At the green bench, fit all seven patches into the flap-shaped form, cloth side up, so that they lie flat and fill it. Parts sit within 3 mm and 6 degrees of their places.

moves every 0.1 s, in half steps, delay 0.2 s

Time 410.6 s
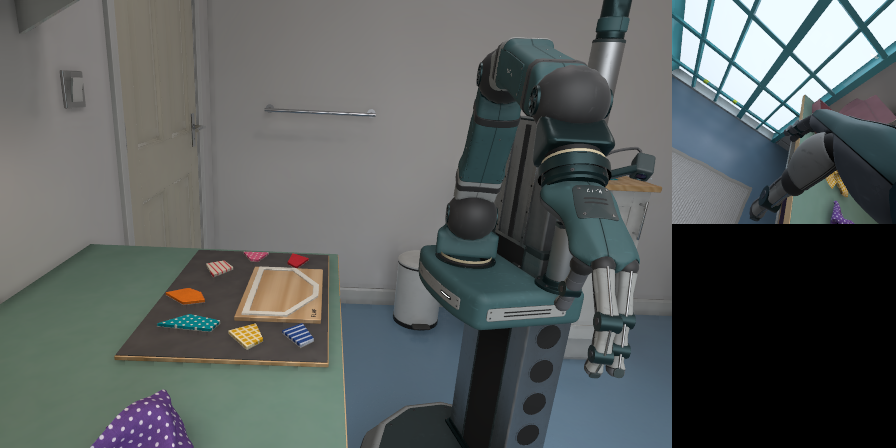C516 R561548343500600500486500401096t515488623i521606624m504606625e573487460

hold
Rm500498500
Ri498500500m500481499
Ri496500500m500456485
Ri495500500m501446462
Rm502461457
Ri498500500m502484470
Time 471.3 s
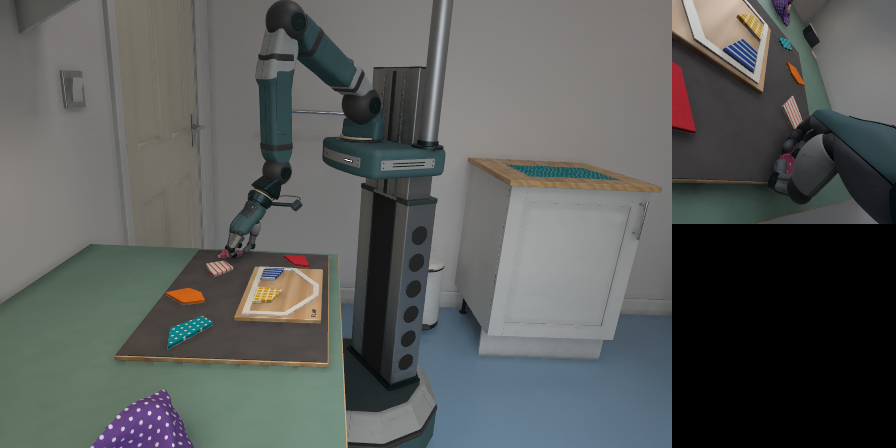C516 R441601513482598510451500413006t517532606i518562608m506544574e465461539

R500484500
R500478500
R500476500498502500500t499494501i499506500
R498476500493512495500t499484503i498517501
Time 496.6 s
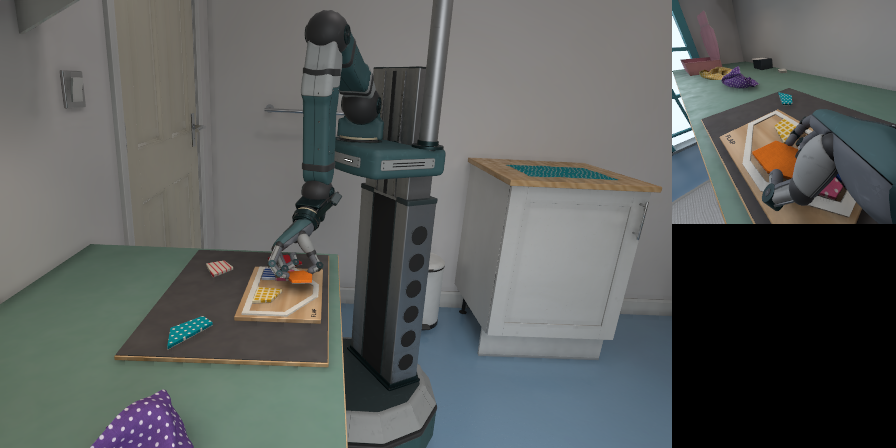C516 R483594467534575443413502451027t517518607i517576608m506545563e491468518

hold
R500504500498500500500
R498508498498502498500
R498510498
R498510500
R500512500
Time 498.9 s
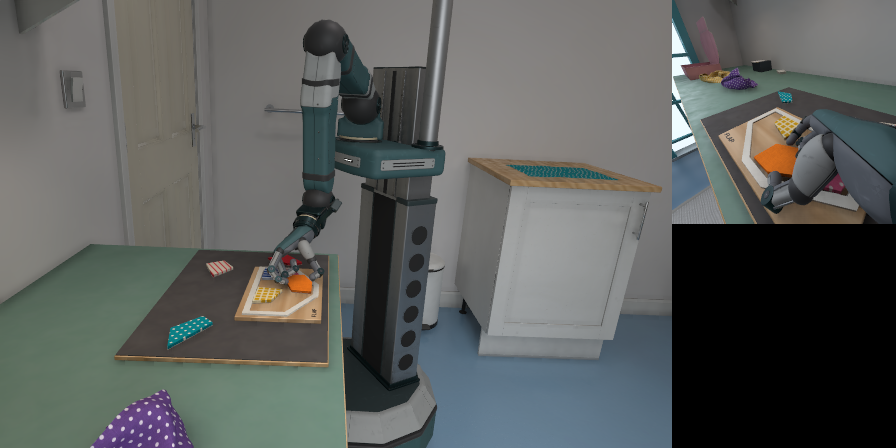C516 R483597466533572439412500452031t517516609i516578608m506545564e490473516

R506494501
R506484501
R500476502500500500500t500496504i500506507m500500502
R478474511505500505500t499494506i499506508m500499506
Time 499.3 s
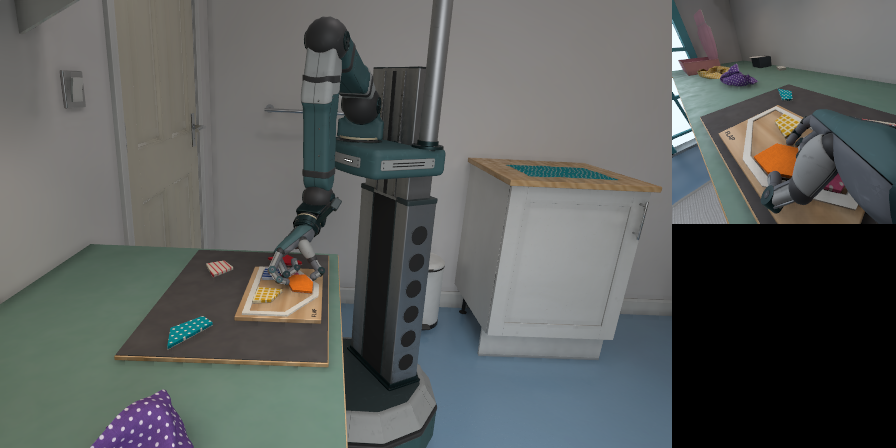C516 R484596466535573442412503452030t517516609i516578608m506544562e491470517

R451478521513500512500t498495504m500499509
R418480536524500517500t498497502m500500508
R388480550534498523500t499499501m500500506
R373488558538494525500
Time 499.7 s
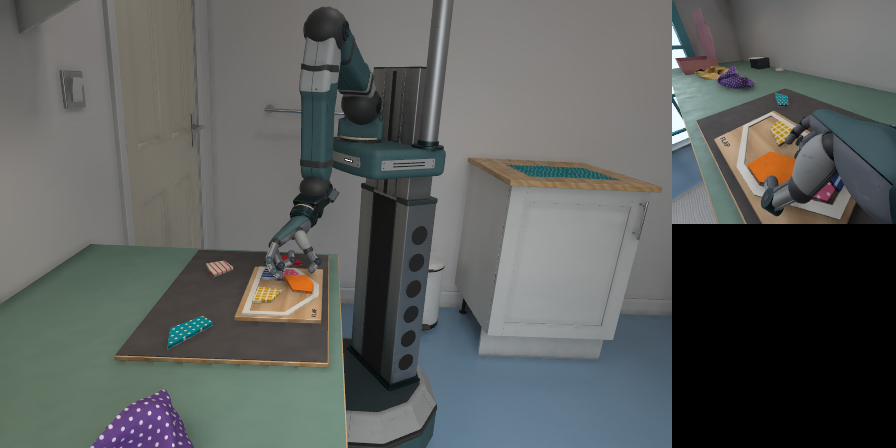C516 R477592470530579446412501452038t516511614i515584616m506543569e487463523

R369498559539492520500
R373510556538492516500
R381516554535490513500
R407518542526492509500
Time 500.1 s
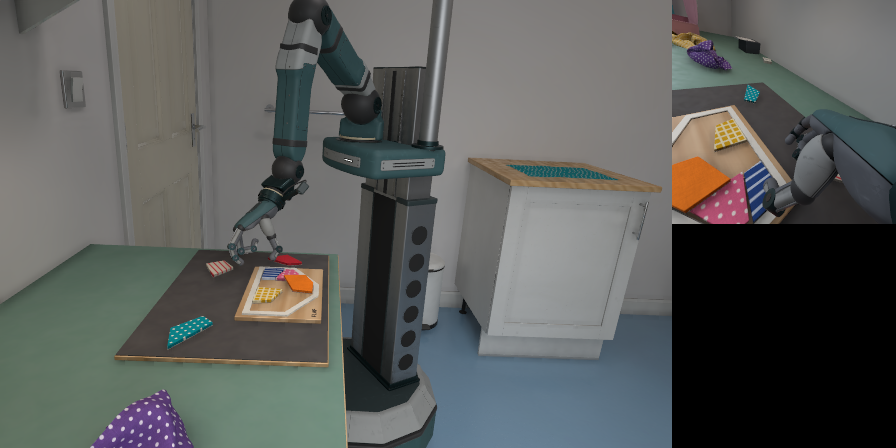C516 R451591481519594470414501449039t515510615i515584616m506543574e475457534

R439516529517494504500
R469510517
R485504507502498502500
hold
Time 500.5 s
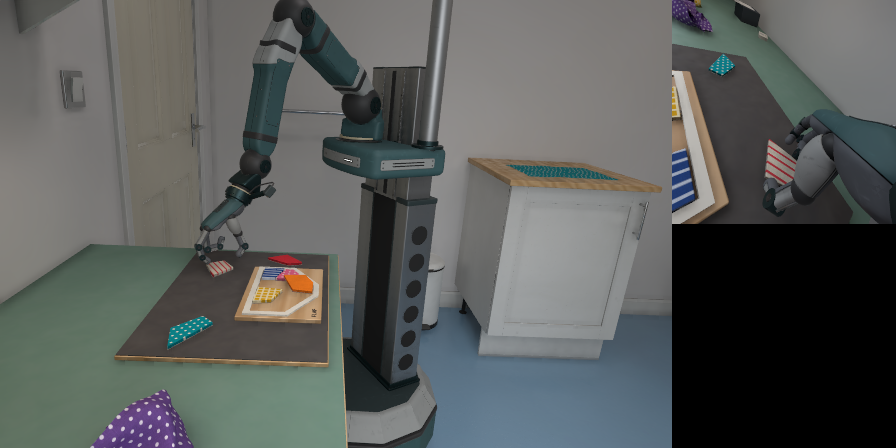C516 R435595489515598487417505445039t515510615i515584616m506543574e469459537

R498500502
R504498501t500503496i500494492
R526490497497496503500t501512492i501488492
R553484491493490506500i501489494
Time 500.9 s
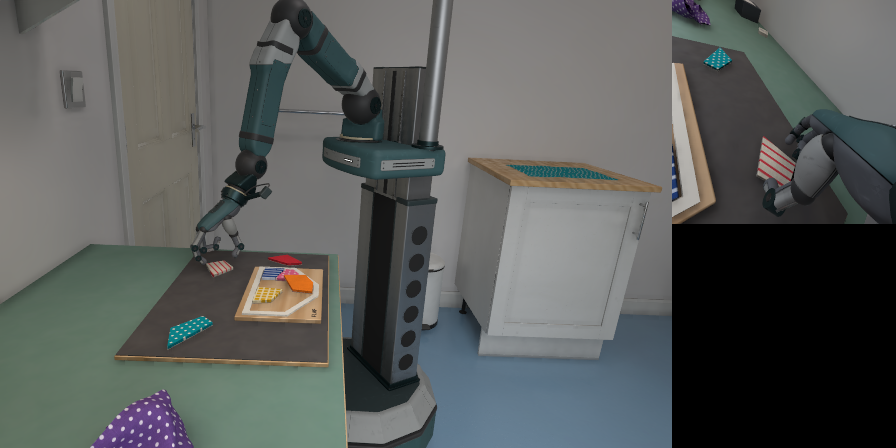C516 R434595490514598488417505445038t515510615i515583616m506543574e468459537

R592480482490482508500t501509495i501491498
R624482478486476509500t501508498i501494499
R642488474483472508500t501508500i501495500
R646498473483470508500t500500501i500499499
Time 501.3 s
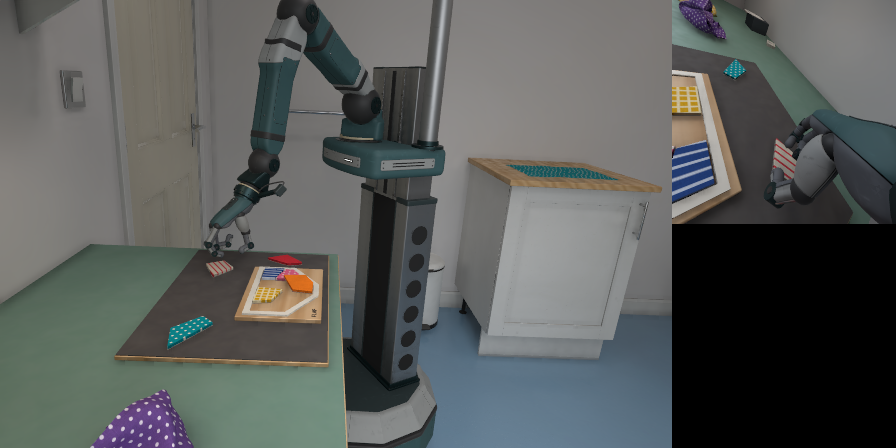C516 R448591488511598484422498437019t516523606i517570608m506543574e477455534

R642510474483468506500t500500499i501494498m500500499
R630516474484470503500t500500499i500498500m500500501
R602518480486478503500t501502500i500500501
R569518487490484500500t501505499i501496499m500501499
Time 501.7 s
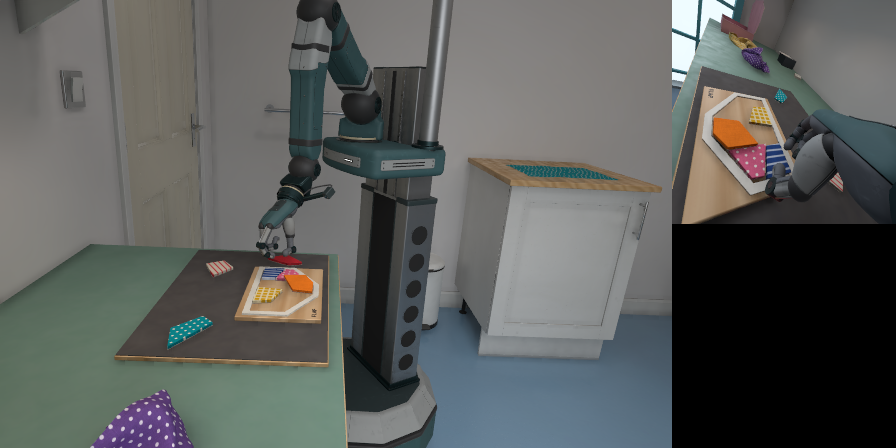C516 R476591482510596475438486423013t517526606i518565607m506543573e489458525

R537512492t500502500i500499500m500501500
R515504495t500504499i500496499m500500499
Rt500499501i499502501m500500501
hold
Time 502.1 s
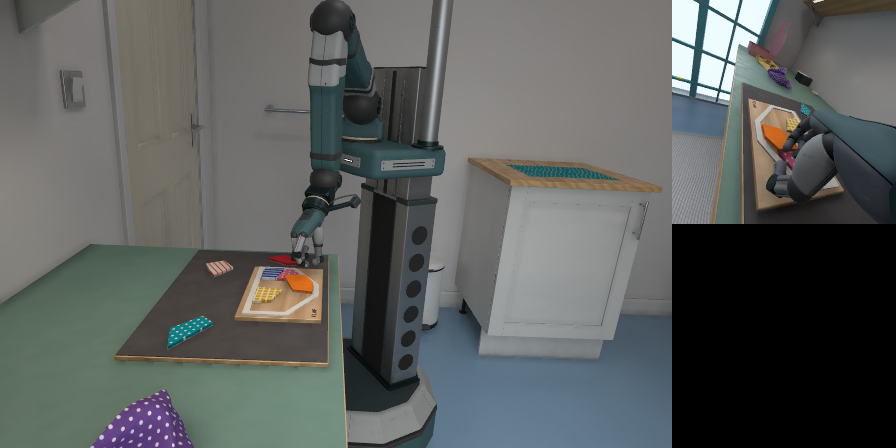C516 R487594480512595470446481418008t518530606i518563607m506544573e494462521

hold
hold
R500508502
R500516502
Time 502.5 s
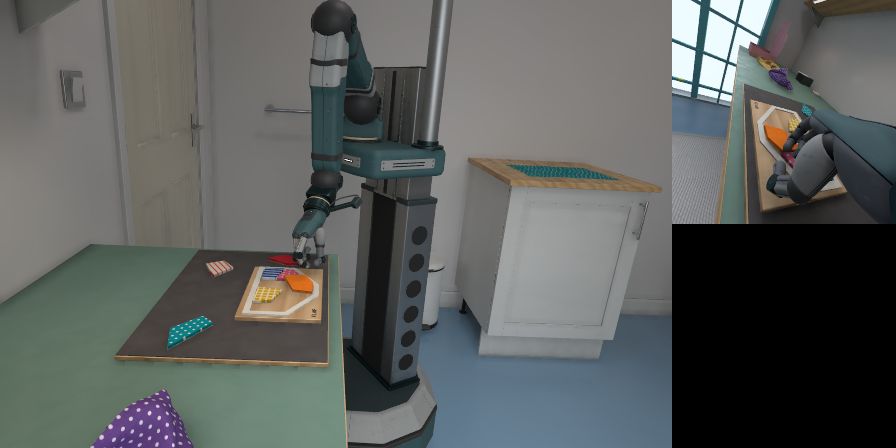C516 R488594480513595470446481418010t518529607i518565608m506544574e494462521

R498518500
R498516500
R500512502
R500508500
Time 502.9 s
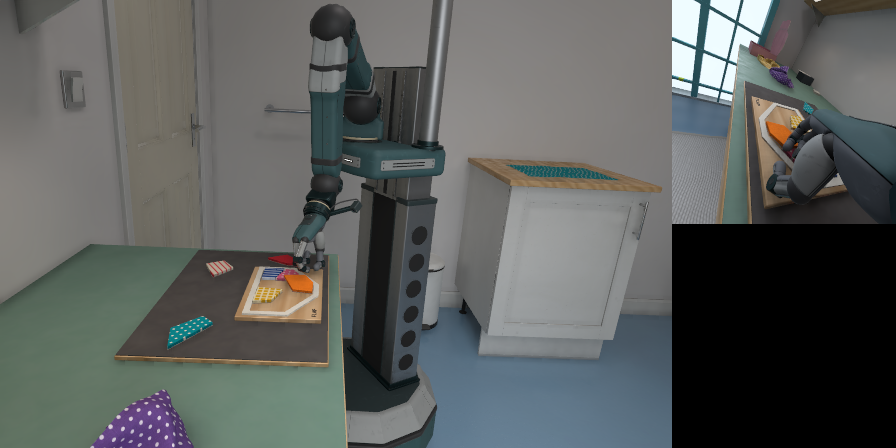C516 R488598480512595470446481418010t518529607i518565608m506544574e493466519

R499504496
R497502495
R497500495
R499500494
